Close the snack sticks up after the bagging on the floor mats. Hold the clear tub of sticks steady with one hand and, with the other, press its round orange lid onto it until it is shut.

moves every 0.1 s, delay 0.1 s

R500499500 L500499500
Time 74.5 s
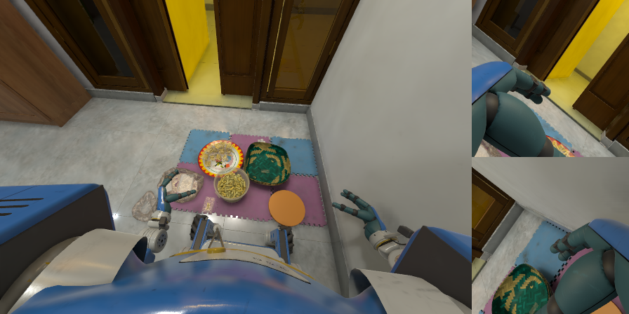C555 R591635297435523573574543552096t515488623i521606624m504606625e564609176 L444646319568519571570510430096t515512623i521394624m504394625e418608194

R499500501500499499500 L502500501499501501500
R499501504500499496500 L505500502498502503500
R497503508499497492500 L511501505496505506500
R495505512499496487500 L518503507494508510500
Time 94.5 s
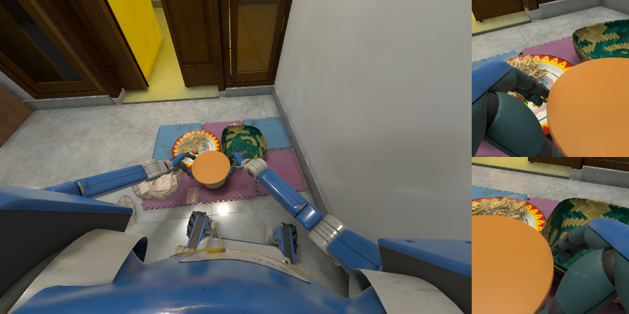C556 R492677355442582501503501600095t513491624i521602625m504601625e568623264 L445676354556583503507499400096t513510624i520396625m504397625e381589273

R503499498 L505499498
R503499501 L506498500
L504498501
R499499501 L502498501
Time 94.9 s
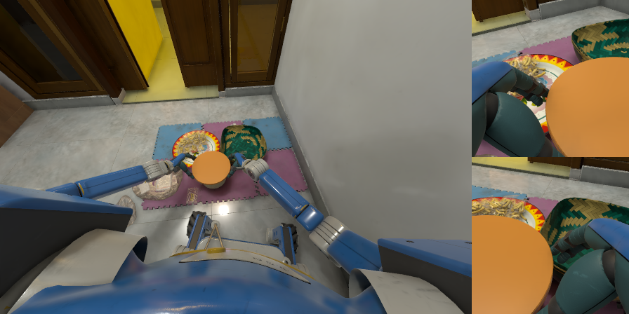C556 R492677355442582501503501600094t513492624i521602625m504601625e569623264 L446676354555583503507499400096t513510624i520395624m504397625e381590272

L501498500
hold
hold
hold
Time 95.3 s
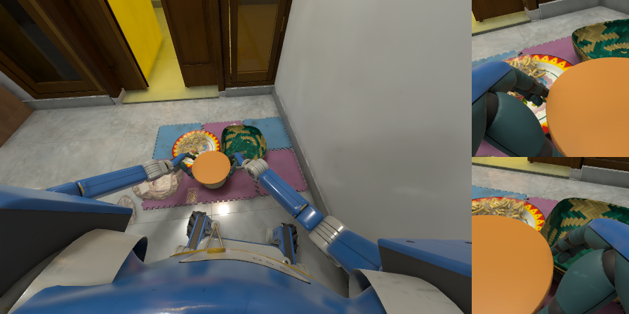C556 R492677355442582501503501600094t513492624i521602625m504601625e568623264 L446676354555583503507499400096t513510623i520395625m504397625e381590272

hold
R503499500 L498498499i501502501
R508499500t502500500i500500501m500502500 L493498499t502500500i501501500m500499500
R515499500t502498499i500503500m500504500 L486498499t502501500i501500500m500498500
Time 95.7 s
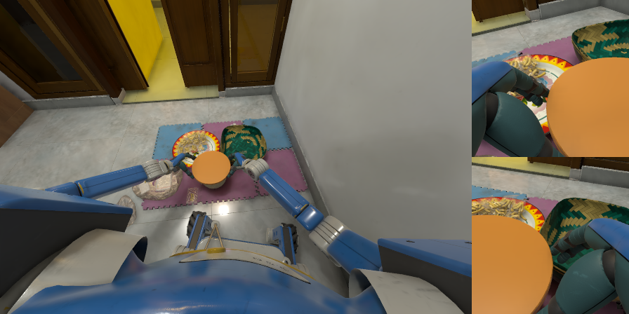C556 R493677355442582501503501600094t514492624i521601625m504601625e569623264 L445676354556583503507499400096t514510624i520396625m504397625e381590272

R519499500t501495499i500504499m500505500 L482498500t501503499i501497499m500497500
R515499500i500503499m500504500 L486498500
hold
hold
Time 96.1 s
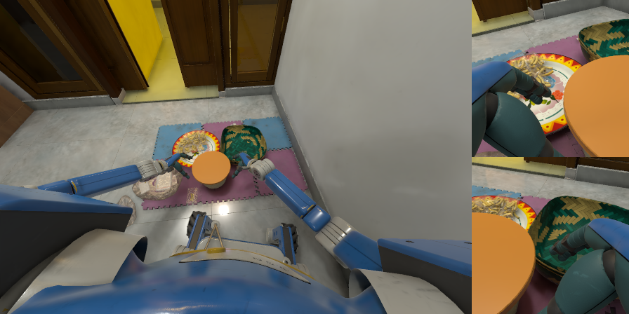C556 R498677355442582501503501600096t515488623i521603625m504606625e573623263 L440676354556583503507499400096t515512623i521396625m504394625e379586273

hold
hold
hold
hold
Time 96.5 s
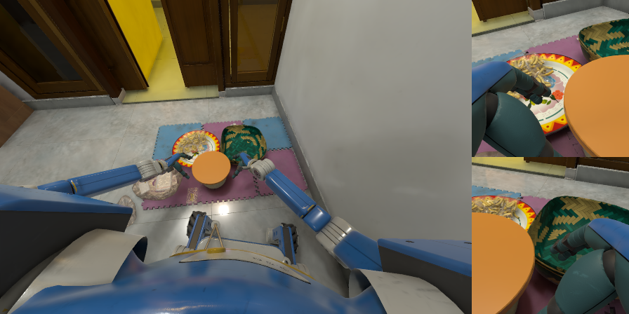C556 R499677355442582501503501600096t515488623i521605625m504606625e573622263 L440676354556583503507499400096t515513623i521395625m504394625e379586273

hold
L501499500
hold
hold
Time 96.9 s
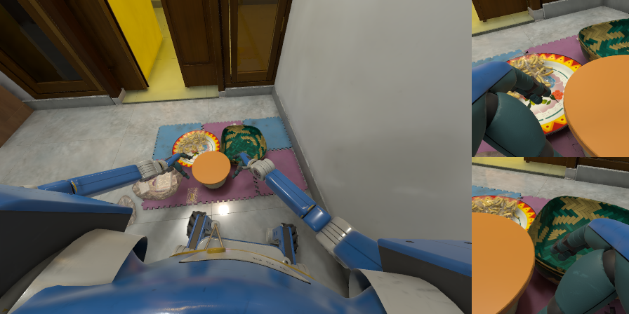C556 R499677355442582501503501600096t515488623i521605625m504606625e573622263 L440676354556583503507499400096t515513623i521395625m504394625e379586273

hold
hold
hold
Lt500503499i500494498m500498499
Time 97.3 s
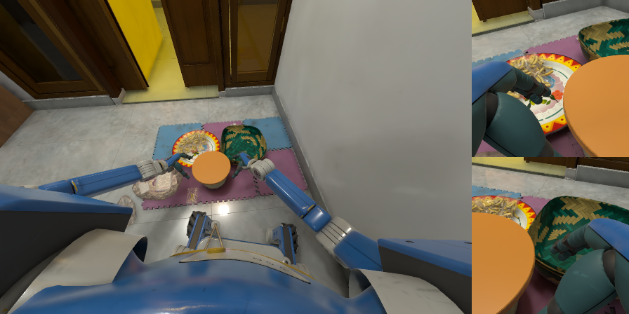C556 R499677355442582501503501600096t515488623i521605625m504606625e573622263 L440676354556583503507499400096t515513623i521395625m504394625e379586273

Lt499510495i500487493m500491495
Lt498517491i500481489m500483490
Lt501520486i500479484m500482487
Lt500515487
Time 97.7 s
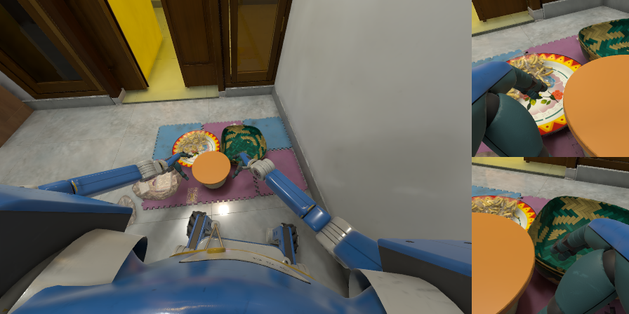C556 R499677355442582501503501600096t515488623i521605625m504606625e573622263 L440676354556583503507499400096t514525617i521383619m504383619e379586273

Lt499508492m501490492
Lt500503496
hold
hold
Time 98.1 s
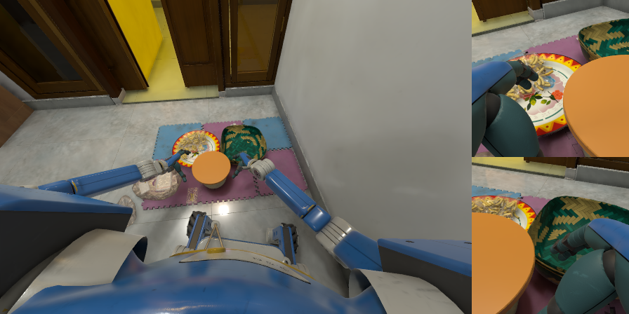C556 R499677355442582501503501600096t515488623i521605625m504606625e573622263 L440676354556583503507499400096t515536607i521371607m504370609e379586273

R500493500 L501502498501500498500t500498502i500502502m500503502
R500486500501499500500 L501507495501498495500t500498502i500502501m500502501
R499478500502498500500 L503514493502496490500t500493505i499506503m500504501
R496475500502498500500 L504518492503495486500t500498501i500502501m500501500
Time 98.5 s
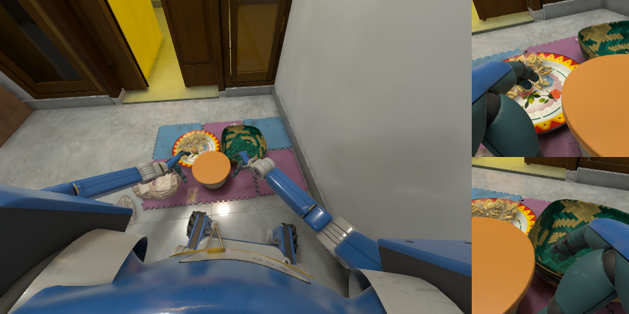C556 R499674355443582501502500600096t515488623i521605625m504606625e574622263 L440678353559581505508500400096t515535608i521372609m504372610e380588271

R491476500502498501500 L506521492503494484500t500494504i500505503m500503501
R486480500502498500500e498498507 L508521494503493484500t500489506i500507504m500504502
R479486500502497500500 L510519496503493484500t500501500i500499501m500500502
R472490501502497500500 L512518497504494484500t500500501i500499500m500499501
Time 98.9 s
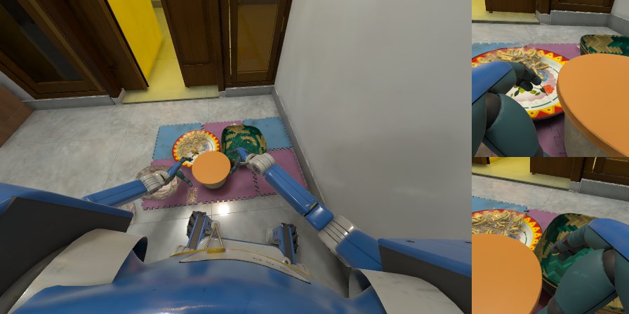C556 R495666355443582502500498600096t515488623i521605625m504606625e575622264 L444686351574566513516501401096t515526613i521379612m505376611e385599266

R466495501502497500500 L514516499504494483500t500507496i500495498
R463498502502498500500 L516514501503494484500
R461502501502498500500 L518511503502495487500
R462506501502498500500 L520509504502496490500
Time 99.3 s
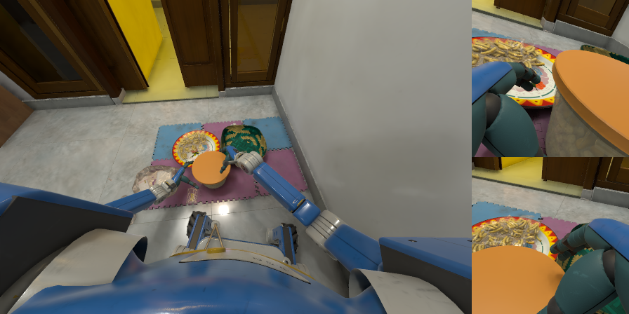C556 R481664356443582502496495600096t515488623i521605625m504606625e567622267 L449692351585547522524501403096t515532610i521374611m504374612e395609265

R468509501502498500500 L520506504501497494500
R476511501502498500500 L519503505
R486511500502498500500 L515500505
R493508500 L511500503
